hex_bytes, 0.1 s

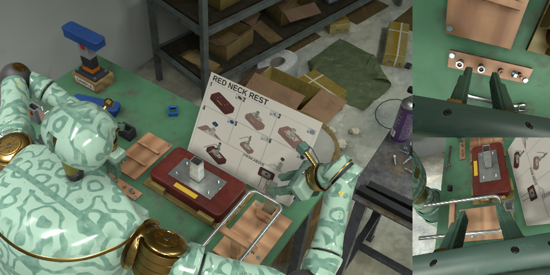R 173 1037 827, -63 67 39, 54 1 84, 47. L -332 1244 1057, 1 100 0, 80 -1 -60, 31. Base. Camera 1298, -1 72 70, 100 2 0

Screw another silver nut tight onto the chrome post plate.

80080080080080080093C7F28008528137EA7FDCF5800800800
